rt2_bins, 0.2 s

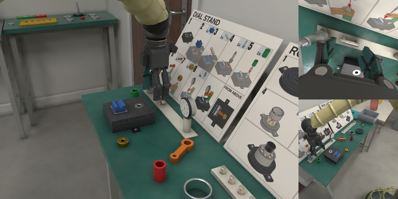R 836 -8 53, -1 0 -100, -8 -100 0, 76. Camera 450 -730 460, 39 79 -48, 89 -45 -1

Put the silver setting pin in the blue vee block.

0 129 127 121 128 127 129 82
